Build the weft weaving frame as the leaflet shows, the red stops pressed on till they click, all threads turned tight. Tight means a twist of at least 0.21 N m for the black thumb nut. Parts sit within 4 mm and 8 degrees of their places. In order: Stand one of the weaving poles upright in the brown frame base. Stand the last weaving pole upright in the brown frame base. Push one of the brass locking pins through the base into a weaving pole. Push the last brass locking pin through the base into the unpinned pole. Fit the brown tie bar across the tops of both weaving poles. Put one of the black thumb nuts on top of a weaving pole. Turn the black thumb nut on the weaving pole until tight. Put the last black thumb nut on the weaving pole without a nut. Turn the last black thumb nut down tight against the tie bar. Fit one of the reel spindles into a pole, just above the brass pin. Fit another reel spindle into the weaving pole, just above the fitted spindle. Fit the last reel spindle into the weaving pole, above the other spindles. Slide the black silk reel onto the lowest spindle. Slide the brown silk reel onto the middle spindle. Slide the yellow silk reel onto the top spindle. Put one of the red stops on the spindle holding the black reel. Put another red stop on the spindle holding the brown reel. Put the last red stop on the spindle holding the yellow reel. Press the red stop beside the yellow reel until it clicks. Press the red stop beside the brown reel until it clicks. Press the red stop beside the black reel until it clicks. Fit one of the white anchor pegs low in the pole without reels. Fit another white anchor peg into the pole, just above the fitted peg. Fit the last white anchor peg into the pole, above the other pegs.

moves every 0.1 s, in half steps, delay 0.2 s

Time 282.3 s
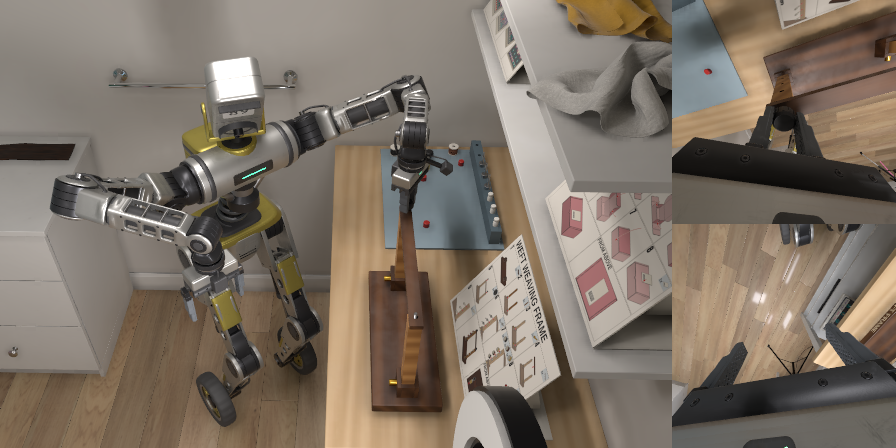C543 R434789493500600500578500562110e365725512 L545778565500600500449500414029e549739635

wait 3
L500498500
L500496500
L498494500498500498500
L498496502
hold
L500498500
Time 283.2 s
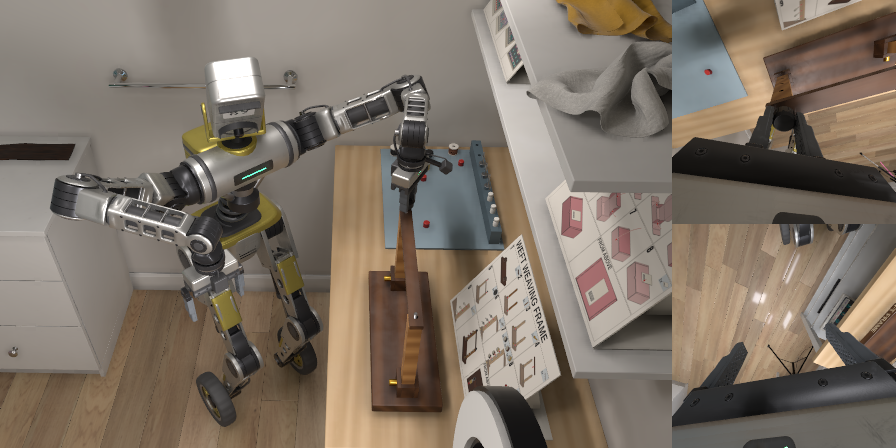C543 R434789493500600500578500562110e365725512 L545777565501600500449500414029e549739635

hold
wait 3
L500502500
L500504500
L500506500
L500508500
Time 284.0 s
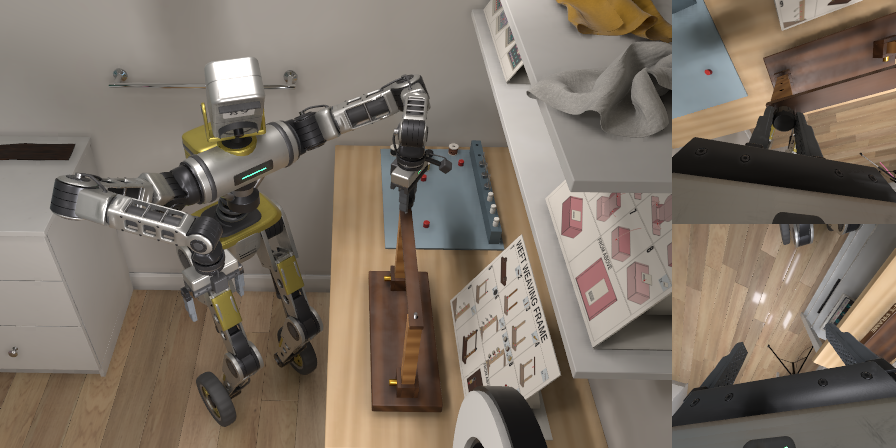C543 R434789493500600500578500562110e365725512 L545777565501600499449500414029e549739635

L500508500
L500508500
L500508500
L500508500
L500506500
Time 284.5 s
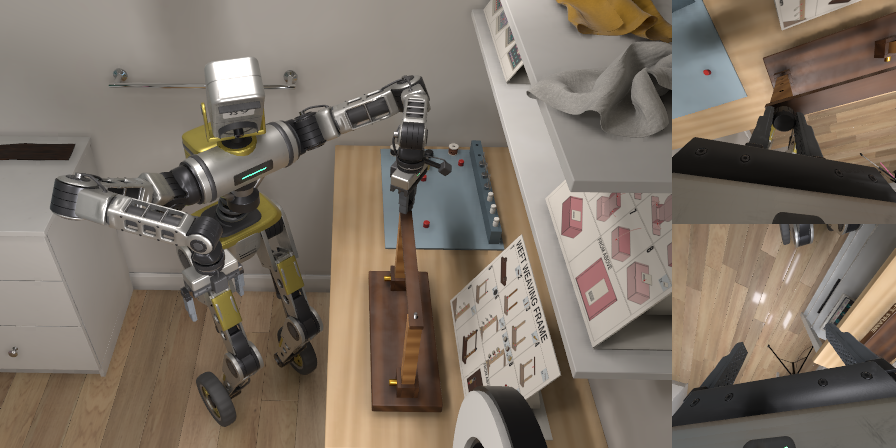C543 R434789493500600500578500562110e365726512 L545779565501600499449500414029e550740635

L502506500
hold
L500500500
hold
hold
hold
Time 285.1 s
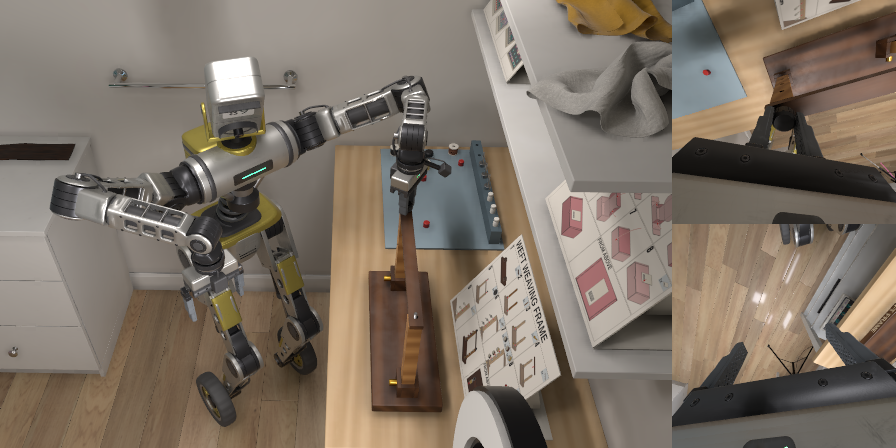C543 R434789493500600500578500562110e365726512 L545780565501600500449500414029e550740635

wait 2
L502500500500546500500
L502500500500590500500
L500500500500604500500
L500500500500606500500e503508496
L500500500502606498500
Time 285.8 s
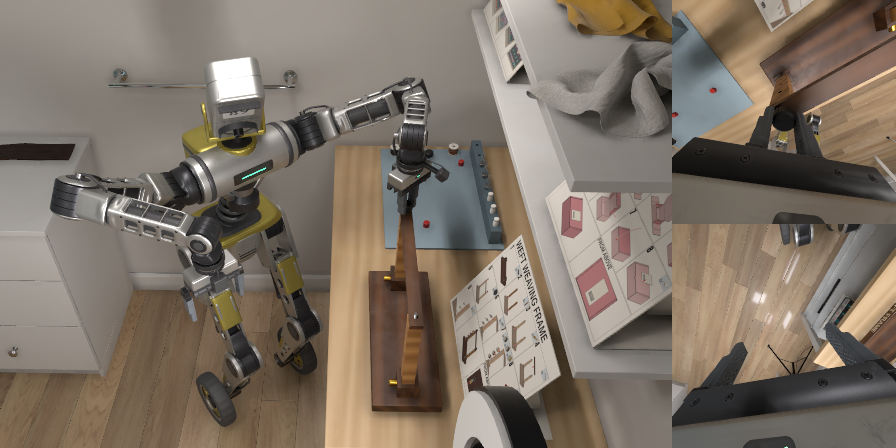C543 R434789493500600500578500562110e365726512 L545780565500600499424500436029e550742635

L500500500502606498500
L502500500502606498500
L502500500502606498500e502506498
L502500500500606498500
L500500500500606498500
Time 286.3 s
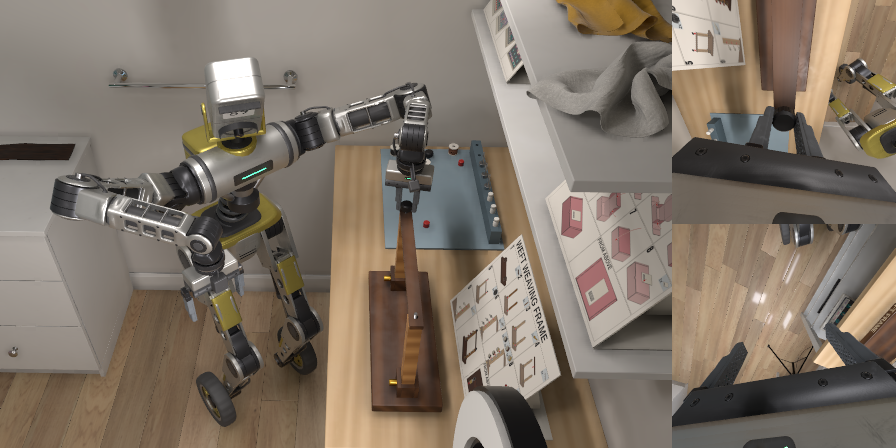C543 R434789493500600500578500562110e365726512 L545780565500600500405500531029e551745634

L500500500500606498500
L500500500502606498500e502506498
L502500500502606498500
L500500500500606498500e500502500
L500500500502606498500e497492504
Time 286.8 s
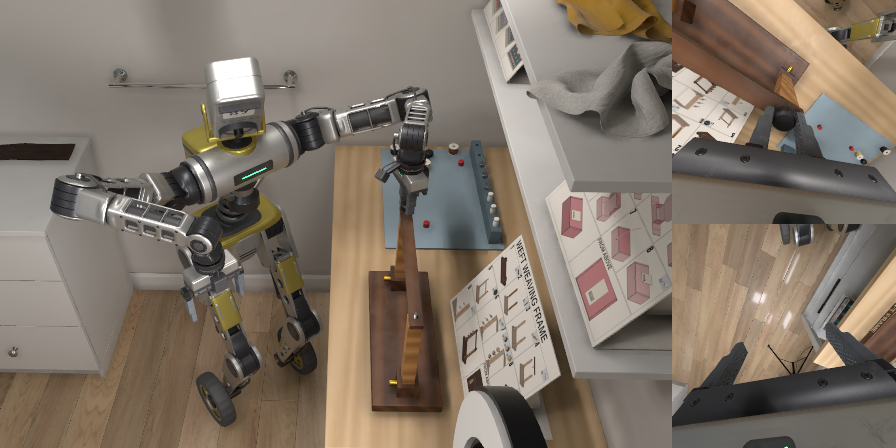C543 R434789493500600500578500562110e365725512 L545780565501600500485500599029e552747633

L500500500502606498500
L502500500502606498500e502504502
L502500500502606498500
L500500500502606498500
L500500500503598496500
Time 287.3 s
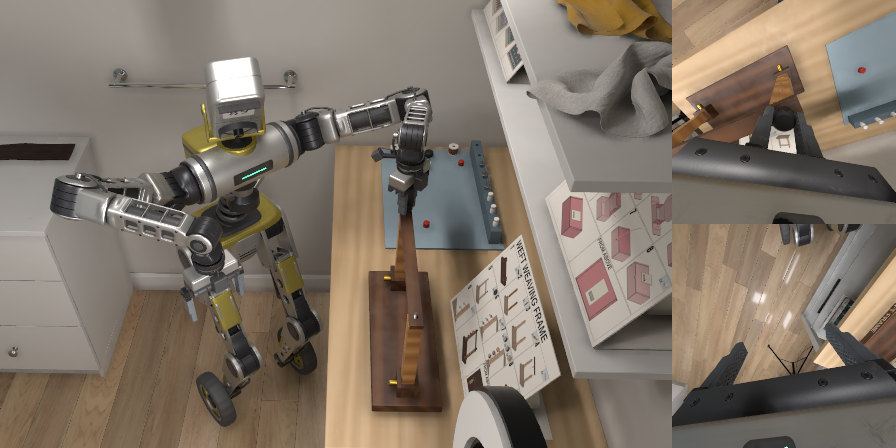C543 R434789493500600500578500562110e365725512 L545780565501600499576500565029e552748633

L502500502503562496500
hold
L502500500
hold
L502500500500494498511e498492502
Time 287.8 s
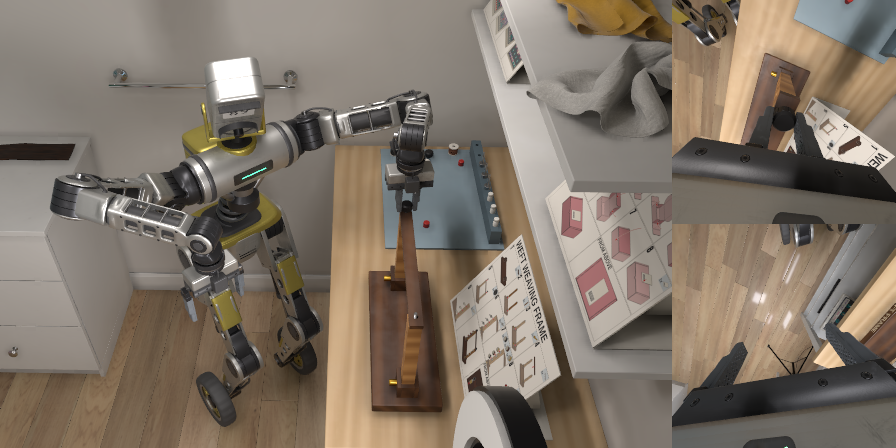C543 R434789493500600500578500562110e365725512 L545780565501600499599499513029e553750632

L502500500500456500500e497490504
L500500500500414500500
L500502500500396500500
L498500500500394500500e497490504
L500500500500394500500
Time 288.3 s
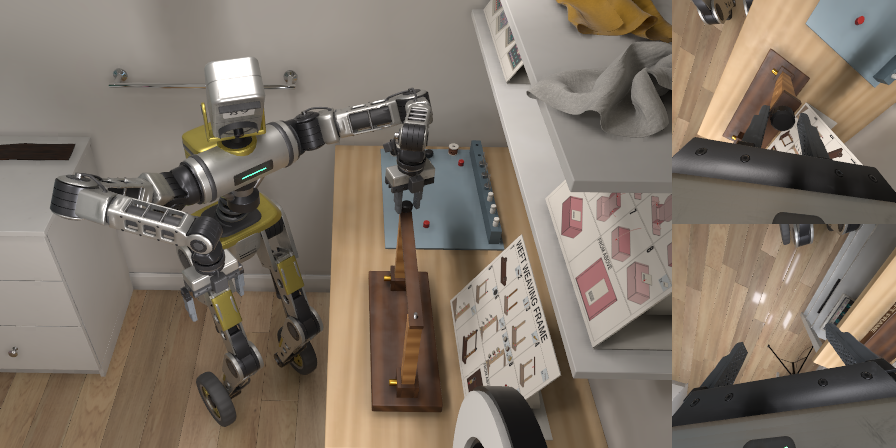C543 R434789493500600500578500562110e365725512 L545780565501600500584499554040e552748633

L500500500500392500500
L500500500498392500500e495486505
L500500500498394500500
L500500500500394500500
L500500500500392502500
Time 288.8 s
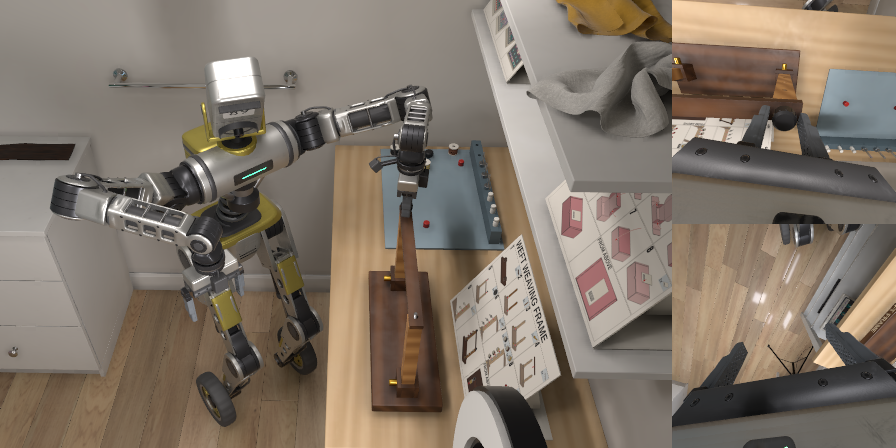C543 R434789493500600500578500562110e365726512 L545780565501600500498500600040e551745634

L500500500498392500500
L500500502498394500500e495486507
L500500500500394500500
L500498500500392500500
L500500500498392500500
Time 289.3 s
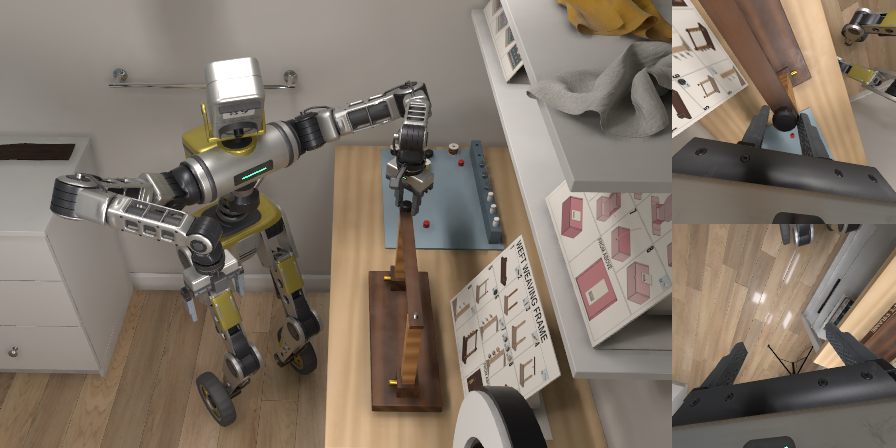C543 R434789493500600500578500562110e365726512 L545780565501600500419500559040e551743635

L500500500498394500500e495486507
L500500500498394502500
L500500500500394500500
L500500500500394500500
L500500498498392500500e493484503
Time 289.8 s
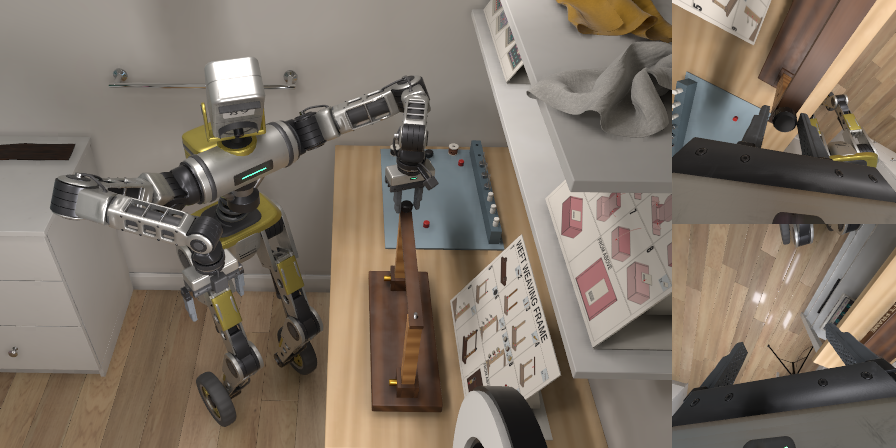C543 R434789493500600500578500562110e365725512 L545780565500600499408500462040e549740636

L500500500498392500500
L500500500500394500500
L500500500500394502500
L500498500498392502500e491484505
L500500500498392500500
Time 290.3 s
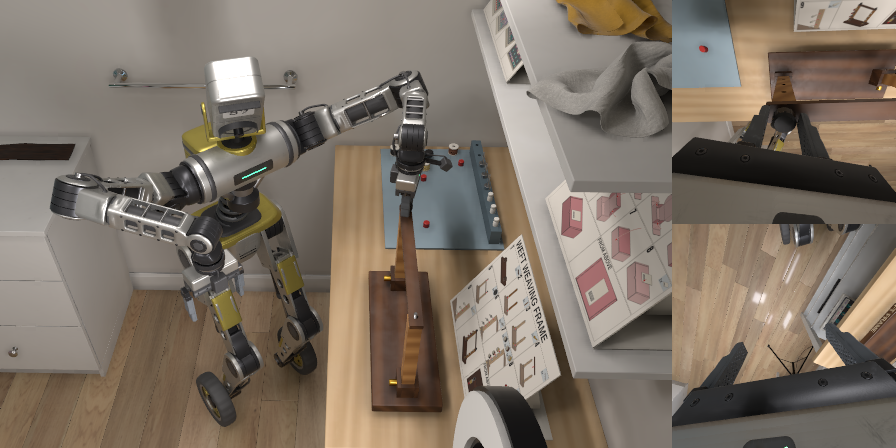C543 R434789493500600500578500562110e365725512 L545780565501600500494500400040e548736636

L498500500500394500500
L500500500500394500500
L502500500500400500500e489482502
L500500500500438500500
hold
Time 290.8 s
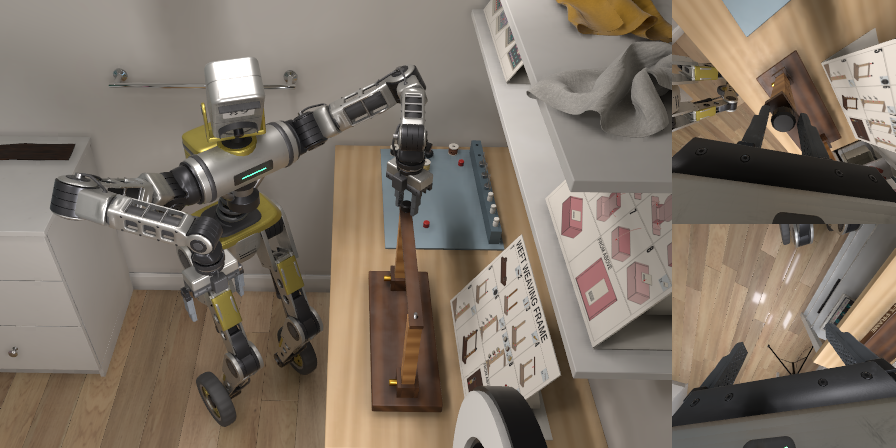C543 R434789493500600500578500562110e365726512 L545780565501600500582499443040e545732637

hold
hold
L500500500500546500460
L500500500500590500500
L500500500500606500500
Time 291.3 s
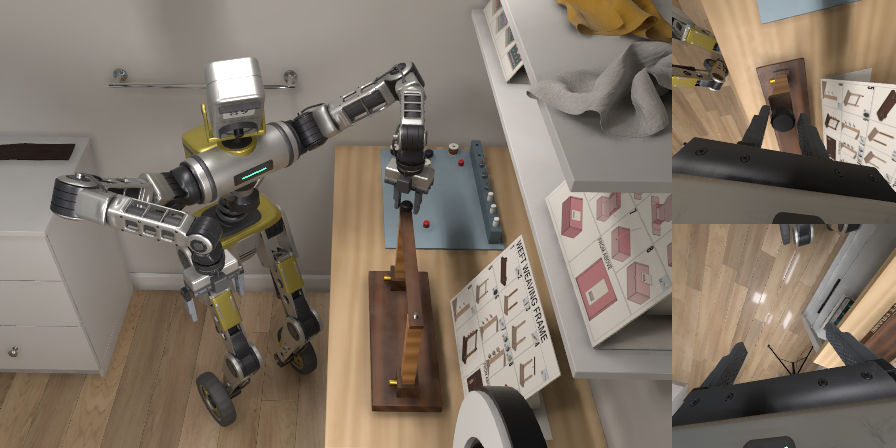C543 R434789493500600500578500562110e365726512 L545780565501600500591499458040e545731637

L500500500502606500500e506512499
L500500500502606500500
L500500502502608500500
L500500502502608498500
L500500502502608498500e505508497
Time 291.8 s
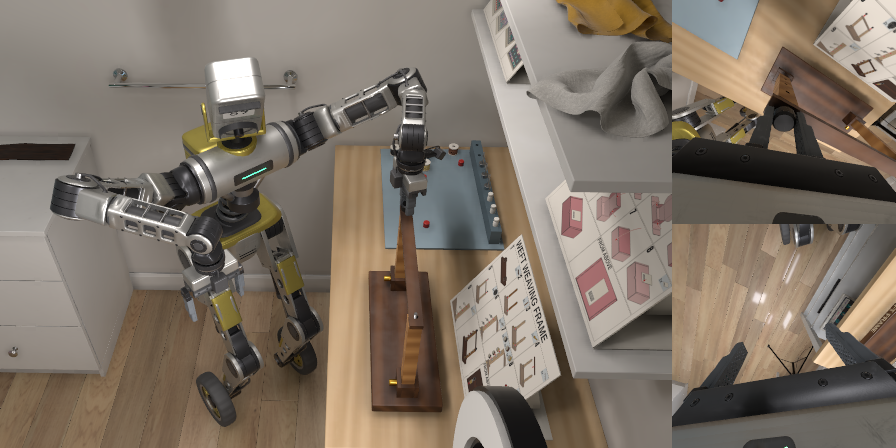C543 R434789493500600500578500562110e365726512 L545780565500600499509499400029e548736637

L500500500502606498500
L500500500502606498500
L502500500502608498500
L502500502502608498500e503508496
L502500502502606498500
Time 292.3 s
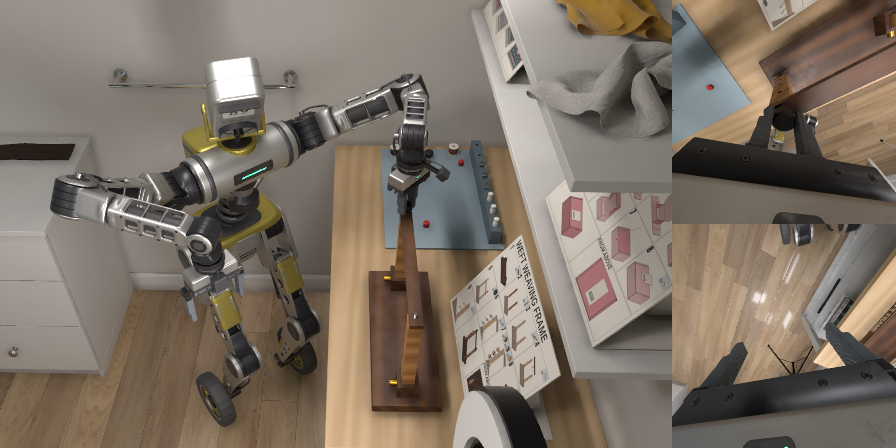C543 R434789493500600500578500562110e365725512 L544780565500600499420499441029e550740636

L502500500501606496500
L502500500501608496500
L502500500501608496500e503504496
L502500500501606496500
L502500500500606498500
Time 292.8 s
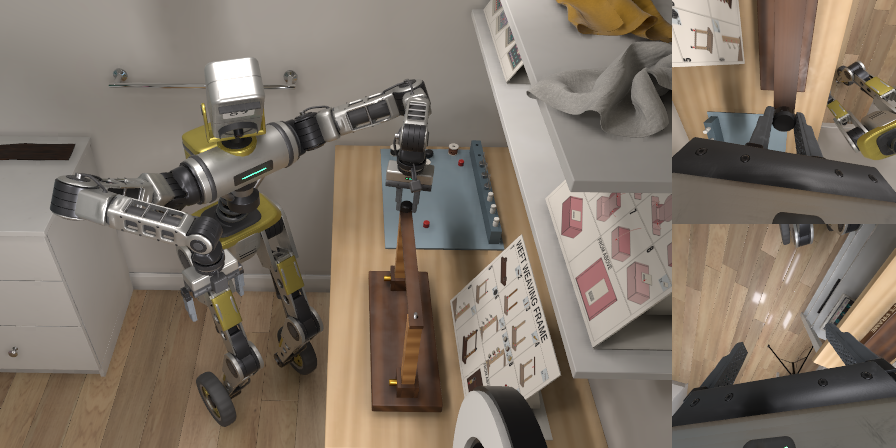C543 R434789493500600500578500562110e365726512 L545780565499600500404499528029e551743635

L502500500500608498500
L500500500500608498500e502508498
L500502500500608498500
L500502500500606498500
L502500498500606498500e502506498
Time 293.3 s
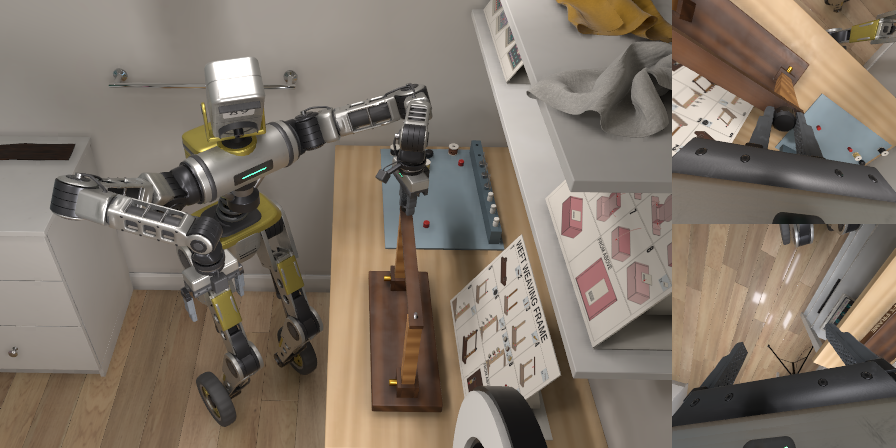C543 R434789493500600500578500562110e365726512 L545780565500600500484500599029e552746634

L502502500500608498500
L500502500500608498500
L500502500500606498500
L502502498500606498500e500504498
L502502500500600498500
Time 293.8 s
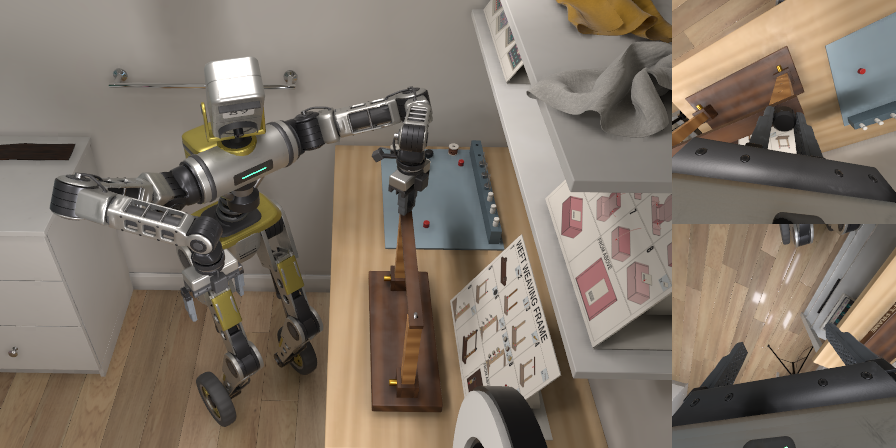C543 R434789493500600500578500562110e365725512 L545780565500600500576500565029e553749633

L500502500500562498500
L500500500500522498500
hold
hold
L502500500500454498512
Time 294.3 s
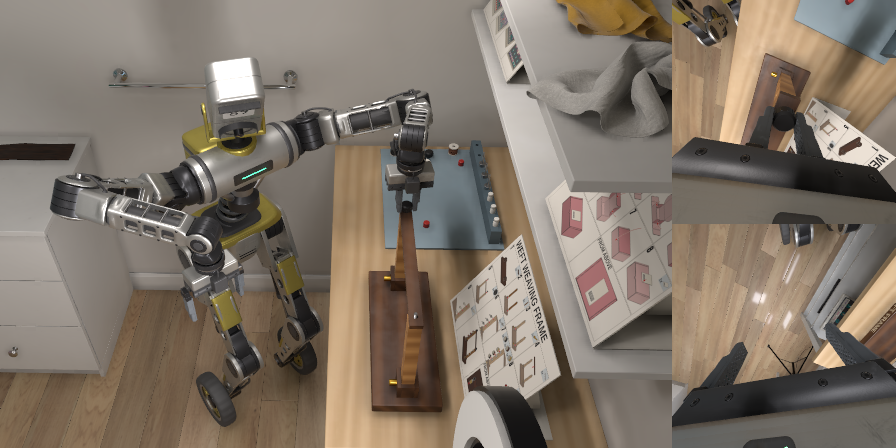C543 R434789493500600500578500562110e365726512 L545780565500600500599500512029e553749633

L502500500500408498500
L502500500500394498500e497488504
L500500500498394500500
L498500500498394500500
L500502500500392500500e495488503
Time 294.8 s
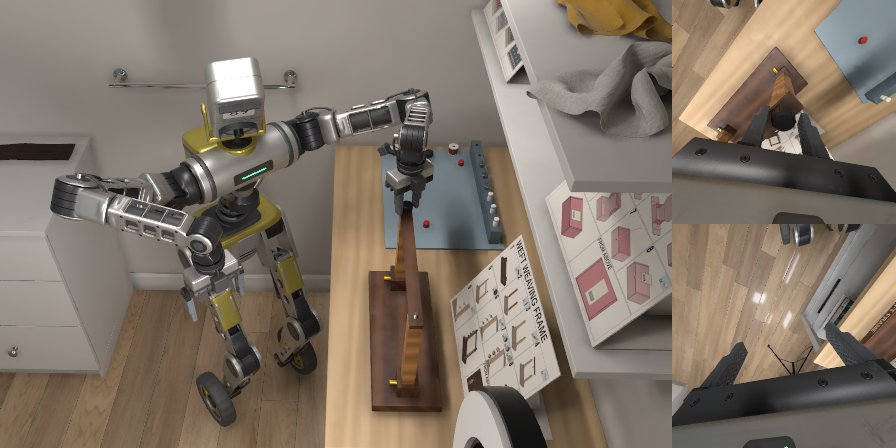C543 R434789493500600500578500562110e365725512 L545780565501600500578499562041e552748633

L500500498500392500500
L500498500498394500500
L500500500498394502500
L500500500498392502500e497488506
L500500500500392500500
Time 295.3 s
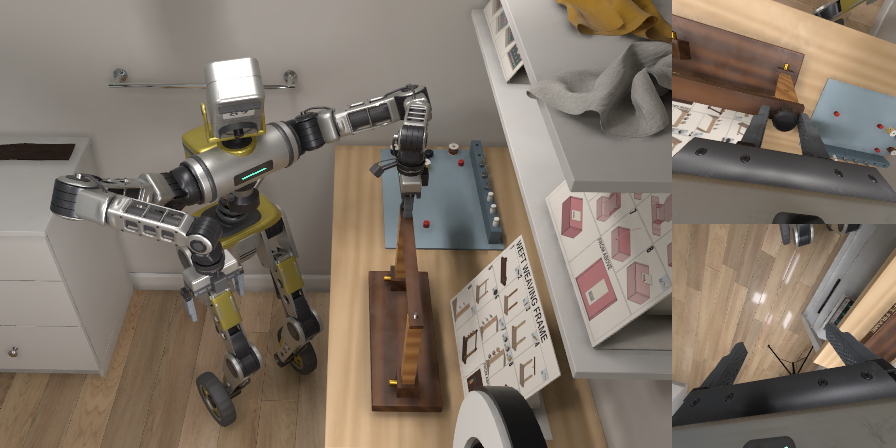C543 R434789493500600500578500562110e365726512 L545780565501600500488500599041e552745634

L500500500500394500500
L500500500498394500500
L500500500498394500500e495486507
L500500500500392500500
L500500500500392500500
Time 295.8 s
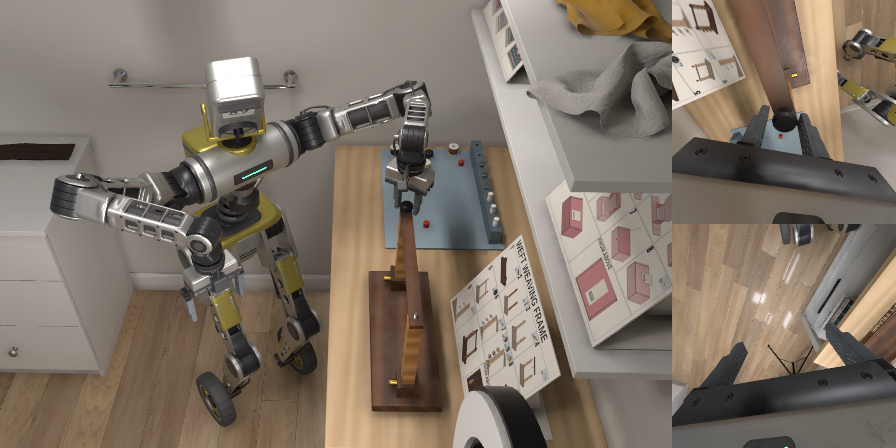C543 R434789493500600500578500562110e365725512 L545780565501600500405501532041e550742635

L500500500498394500500
L500500500498394500500e493486505
L500500500500392502500
L500498500500392502500
L500500500500394500500
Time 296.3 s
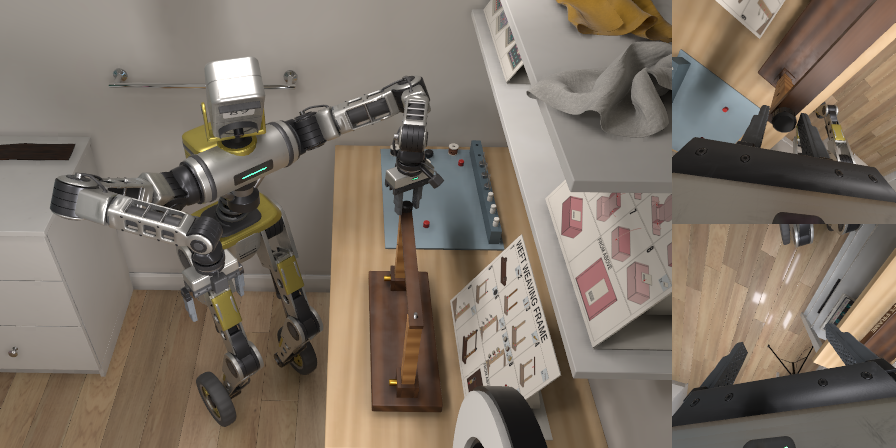C543 R434789493500600500578500562110e365726512 L545780565501600500417500444041e549739636

L500500500498394500500e493484503
L498500500498394500500
L500500500500394500500
L500500500500394500500
L500500500500392500500e489482502
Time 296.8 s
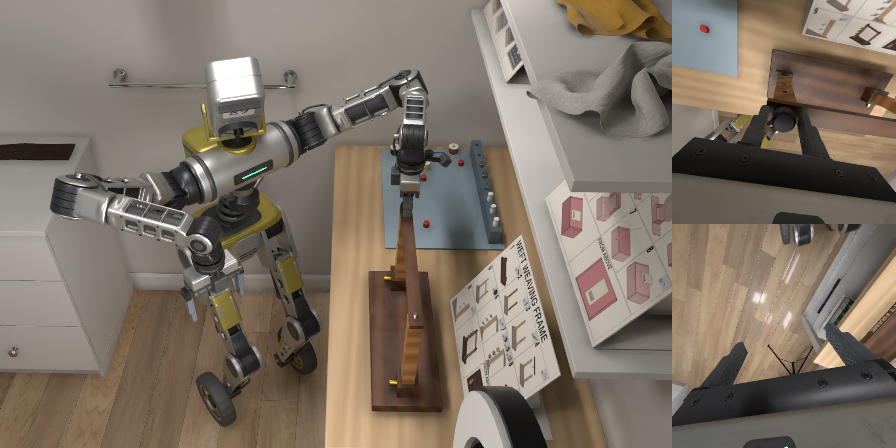C543 R434789493500600500578500562110e365725512 L545780565501600499515499401041e548735637

L500500500500392500500
L500498500498400500500
L500500500498438500500
hold
hold
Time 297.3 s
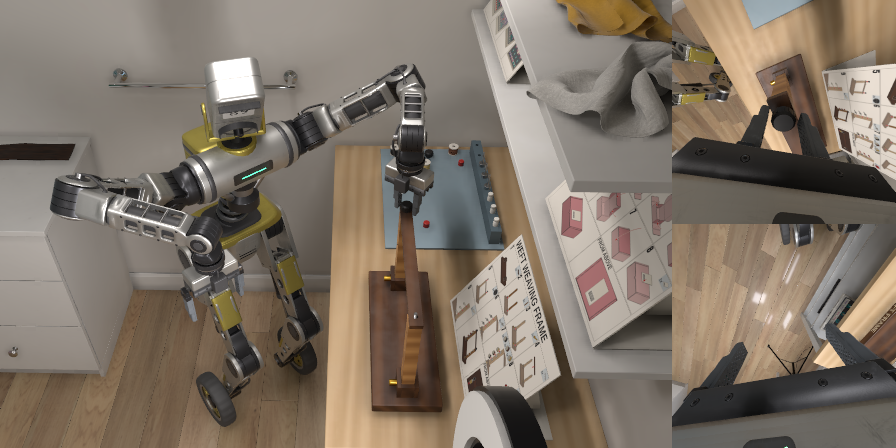C543 R434789493500600500578500562110e365726512 L545780565502600499589498455041e545732637

hold
L500500500502546500460
L500500500502590500500e506510499
L500500500500606500500
L500500500500608500500
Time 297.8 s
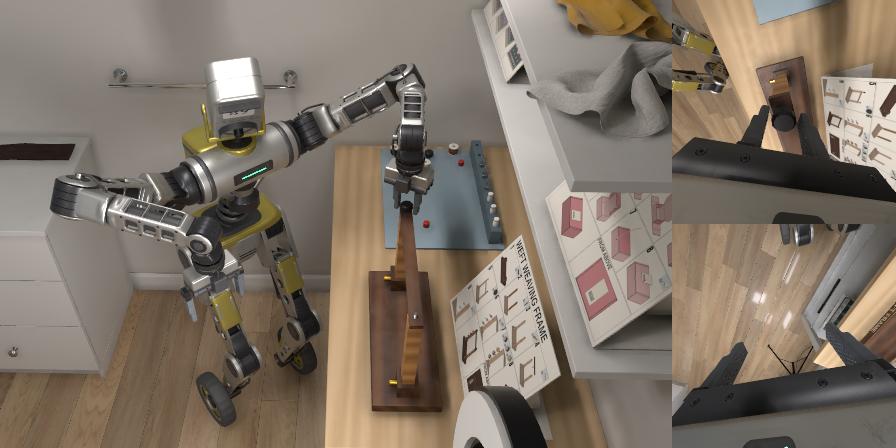C543 R434789493500600500578500562110e365725512 L545780565501600500578499438029e546733637

L500500500502606500500
L500500500502606500500e505510497
L500500500502608498500
L500500500502608498500
L502500500502606498500
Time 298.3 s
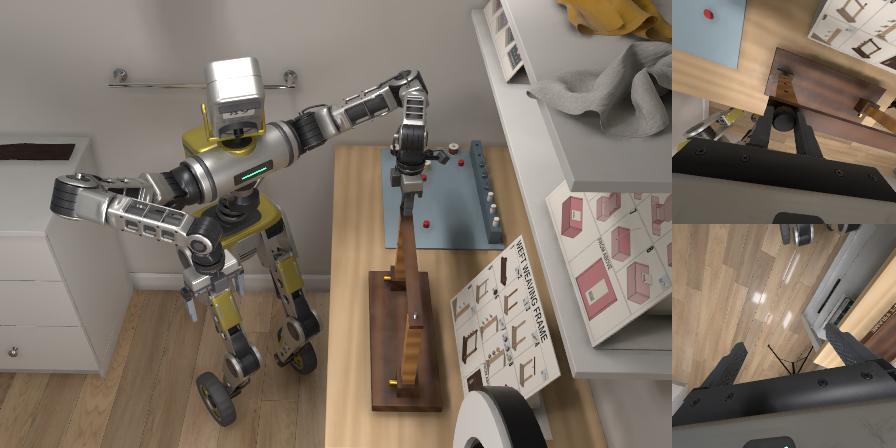C543 R434789493500600500578500562110e365726512 L545780565500600499488499401029e548737636

L502500502500606498500e504508499
L502500502500608498500
L502500500502608498500
L502500500502606498500
L500500500500606498500e503506496
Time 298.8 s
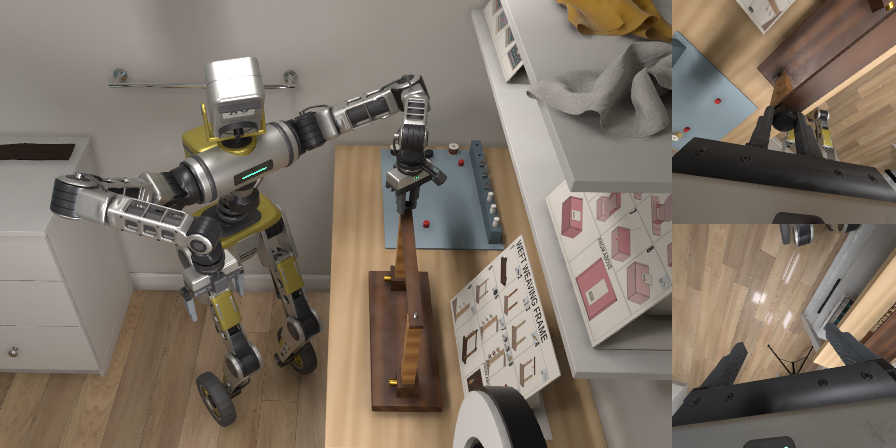C543 R434789493500600500578500562110e365725512 L545780565500600499409499459029e550741636

L500500500500608498500
L500500500500608498500
L502500500500606498500
L502500500500606498500e502506498
L500500500500608498500
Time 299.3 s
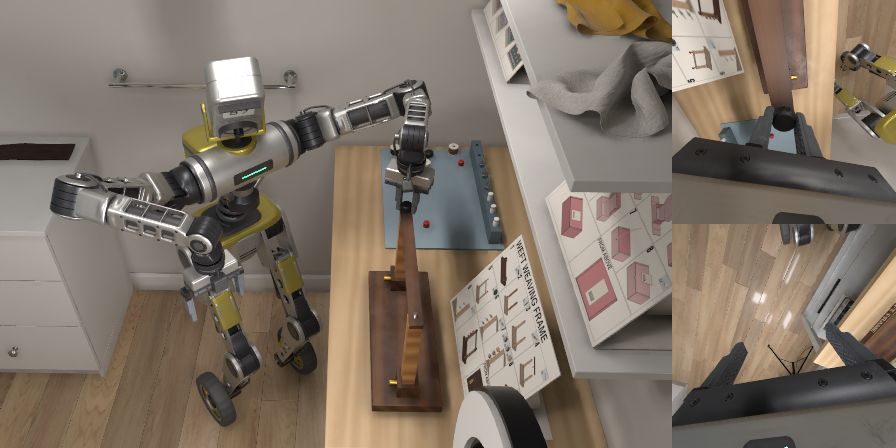C543 R434789493500600500578500562110e365725512 L545780565499600500412500547029e551743635

L500500500500608498500
L500500500500608498500
L500500500500606498500e501504496
L500500500500606498500
L502500500500608498500
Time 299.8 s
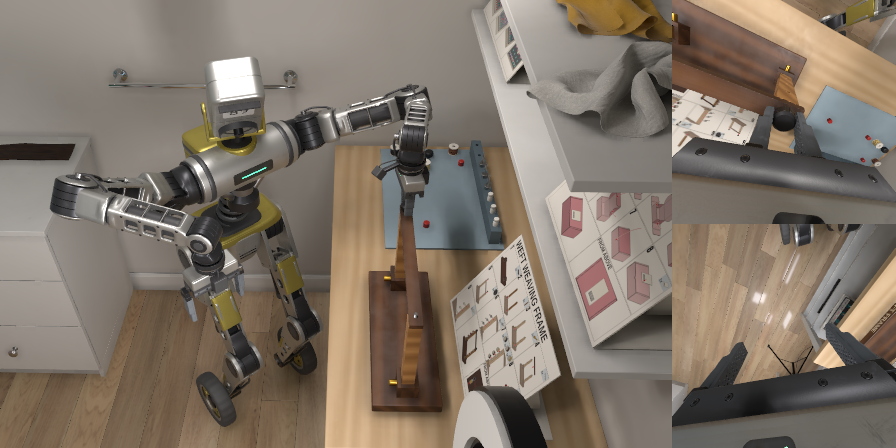C543 R434789493500600500578500562110e365725512 L545780565500600500505500600029e552746634

L502502500500608498500
L500502500502606498500e501504494
L500502500502606498500
L502502500502600498500
L502500500502562498500
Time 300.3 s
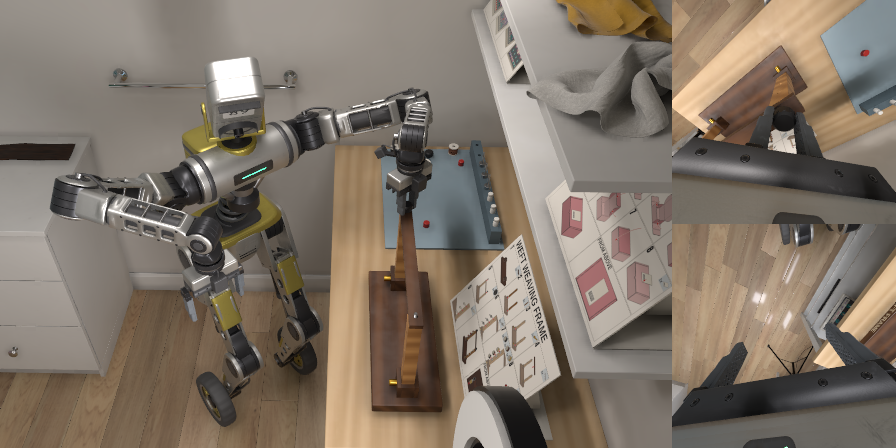C543 R434789493500600500578500562110e365725512 L545780565501600499587500549029e553749633

L502500500500522498500
hold
hold
L502500500500454498511
L500500500500408498500e495484503
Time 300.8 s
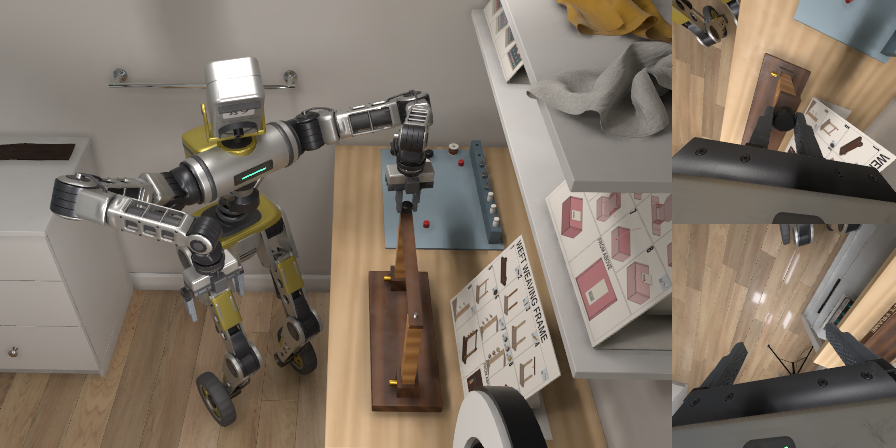C543 R434789493500600500578500562110e365725512 L545780565500600499599500512029e553750633

L500500500500394498500
L500500500500394500500
L500502500498394502500
L500500500498394500500
L500500500500392500500e495486503
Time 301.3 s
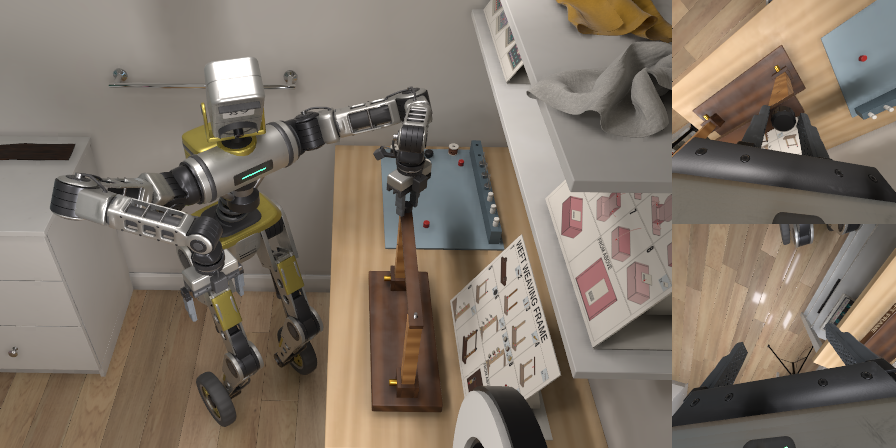C543 R434789493500600500578500562110e365726512 L545781565501600500556499583040e552747633

L498500500500392500500
L500500500498394500500
L500500500498394500500
L500500500498392502500e497490506
L500498500498392502500
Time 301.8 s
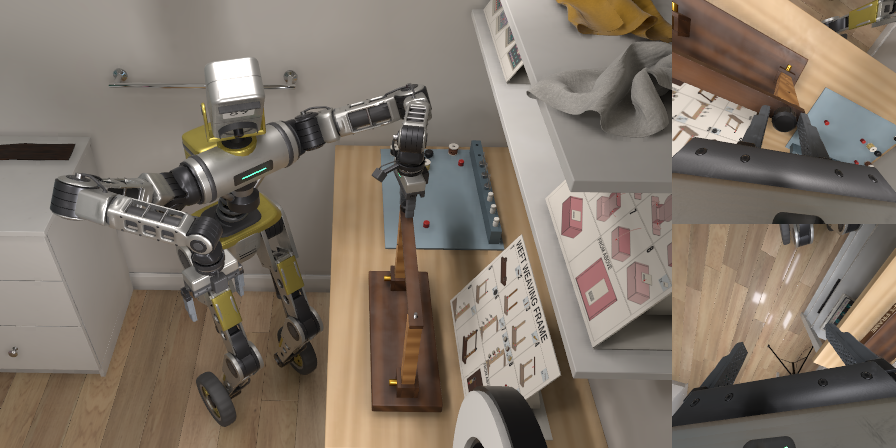C543 R434789493500600500578500562110e365726512 L545781565501600500468500595040e551745634

L500500500500394500500
L500500500500394500500e495488503
L500500500498392500500
L500500500498392500500
L500500500500394502500e493484503
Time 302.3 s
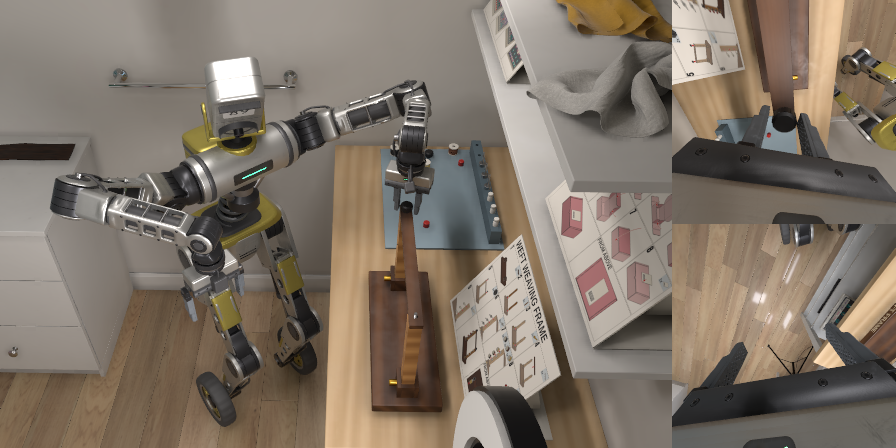C543 R434789493500600500578500562110e365725512 L545781565501600500401501512040e550742635

L500500500500394502500
L500498500498394500500
L500500500500394500500
L500500500500392500500
L500500500500392500500e493484503
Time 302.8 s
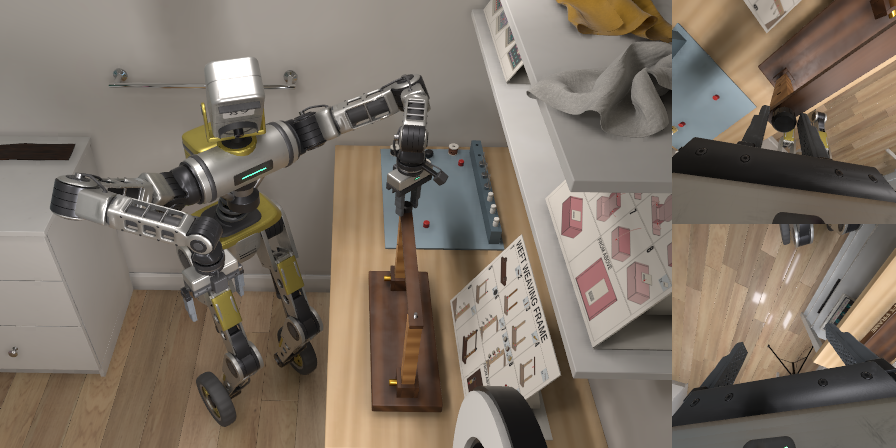C543 R434789493500600500578500562110e365725512 L545780565500600499438500422040e549739636

L500500500498394500500
L500500500498394500500
L500500500500392500500
L500500500500392502500e490482500
L500500500498394502500
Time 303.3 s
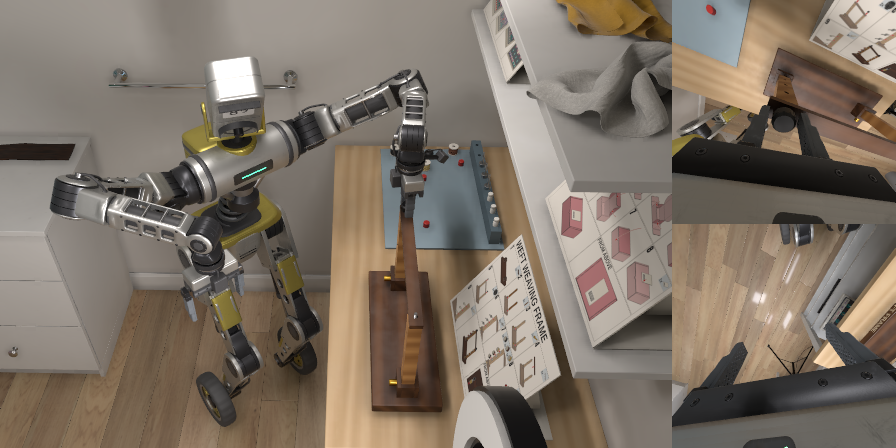C543 R434789493500600500578500562110e365725512 L545781565501600499535499406040e547735637

L500500500500402500500
L500500500500438500500
hold
hold
hold
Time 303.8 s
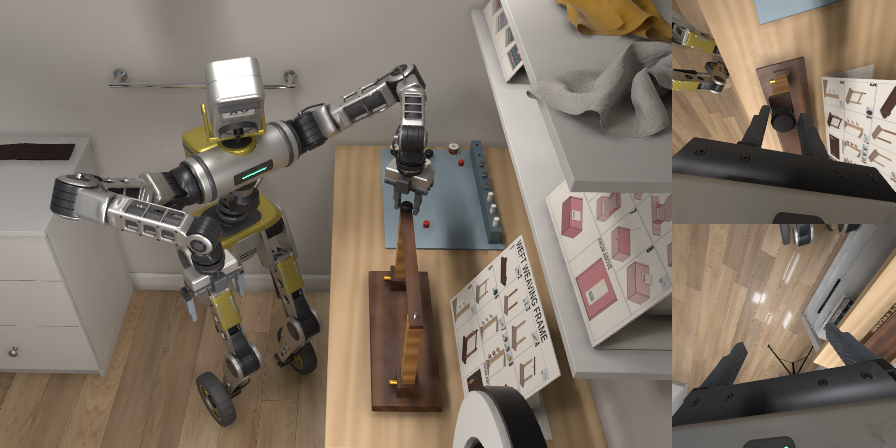C543 R434789493500600500578500562110e365725512 L545781565501600499590499457040e546732637

L500500500502546500460
L500500500502590500500
L500500500500606500500e506510499
L500502500500608500500
L500502500500606498500
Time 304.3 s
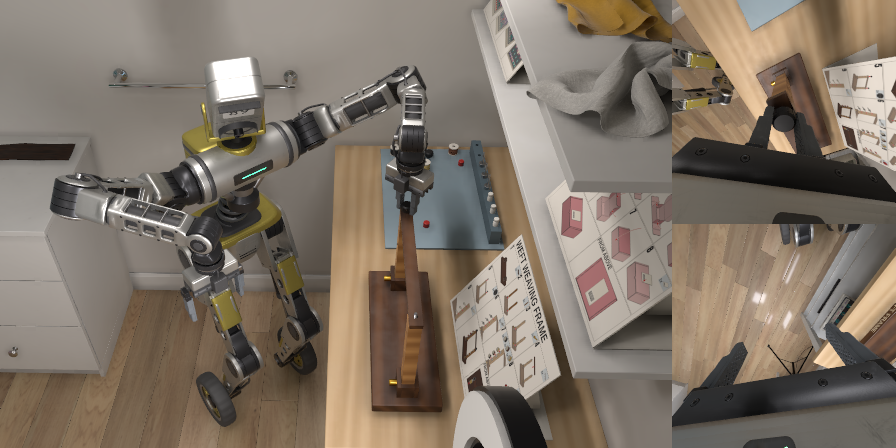C543 R434789493500600500578500562110e365725512 L545780565501600499565499424029e547734637

L500500500502606498500
L500502500502608498500
L502502500502608498500e504510501
L502502500502606498500
L502502500502606498500
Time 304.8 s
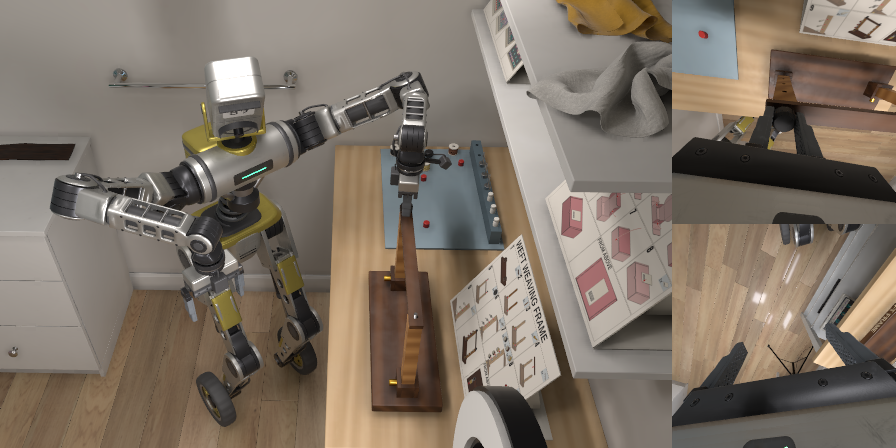C543 R434789493500600500578500562110e365725512 L545781565500600499468499405029e549738636

L502502500502608498500
L502502502500608498500e502506498
L500502502500606498500
L500502500502606498500
L502502500502608498500
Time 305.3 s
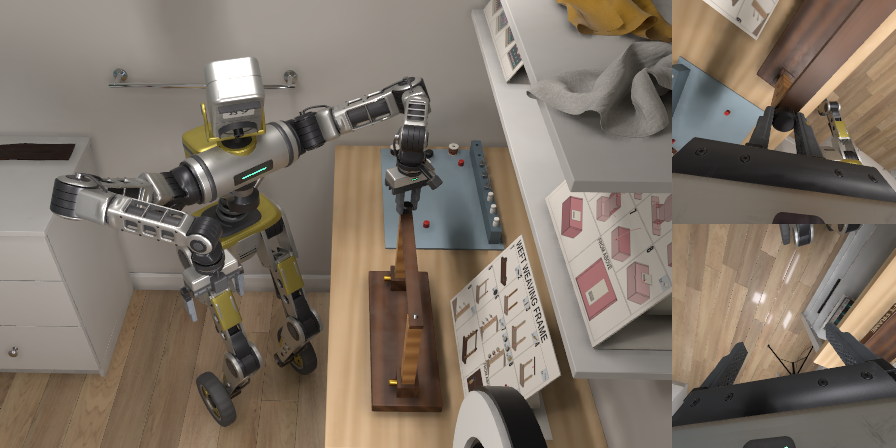C543 R434789493500600500578500562110e365726512 L545781565500600499403499478029e550741636

L502502500500608498500
L502502500500606498500e503506496
L502502500500606498500
L500502500500608498500
L502502500500608498500
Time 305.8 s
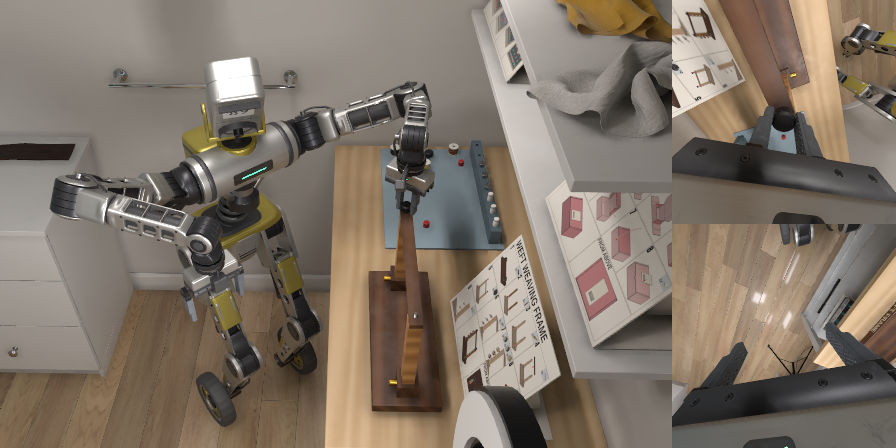C543 R434789493500600500578500562110e365725512 L545781565500600500430500571029e551744634

L502502498500606498500e502508498
L502502498500606498500
L500502500500608498500
L500502500500608498500e502506498
L502502500500608498500
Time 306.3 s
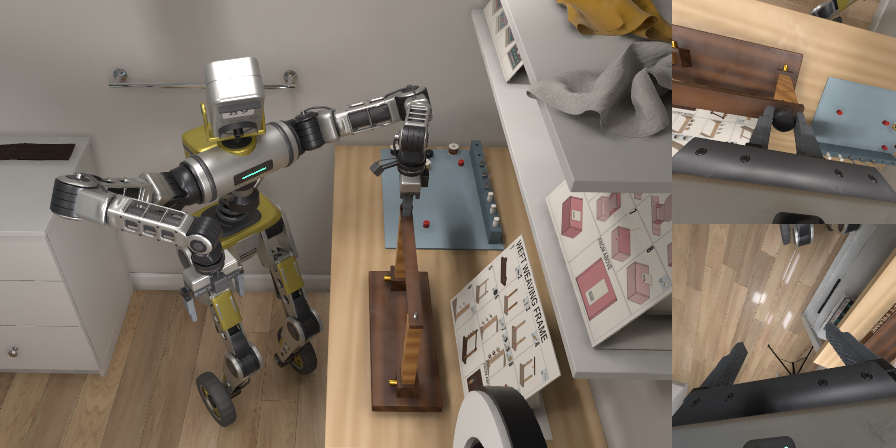C543 R434789493500600500578500562110e365725512 L545781565500600500524500597029e552747633

L502502500500606498500
L502502498500606498500
L502502498500600498500e500504498
L500502500500562498500
L500502500500522498500
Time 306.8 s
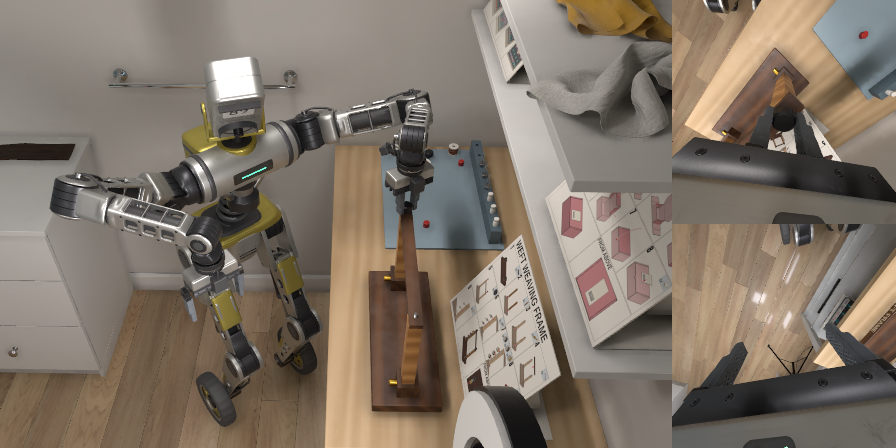C543 R434789493500600500578500562110e365725512 L545781565500600500595500530029e553749633

hold
hold
L502502500498454498511
L502502500498408498500
L502502500500392498500
